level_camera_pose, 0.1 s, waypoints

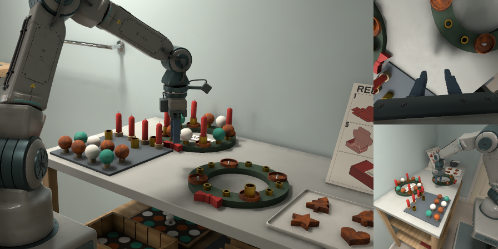R -20 392 1219, 2 100 0, 16 0 -99, 36. Base. Camera 491, 1 28 96, 100 -3 0
R495598555502600500516500401036 B500500500

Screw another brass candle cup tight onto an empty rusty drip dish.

R486599565502600500538500408036
